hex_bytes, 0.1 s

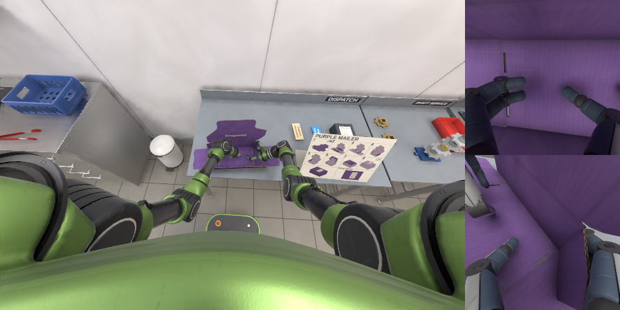R 118 911 497, -63 51 59, 49 -33 81, 76, tips 0 -47 146, 12 47 146, -12 45 147. L -26 930 454, -14 96 25, 99 15 -1, 50, tips 0 37 132, 12 -30 130, -12 -31 131. Base. Camera 943, 0 90 44, 100 0 0

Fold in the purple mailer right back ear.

8008008008008008008408008008008008008008008008007B172E7A27AF83F7DF8F48007DF7F4800800800800800800800800800
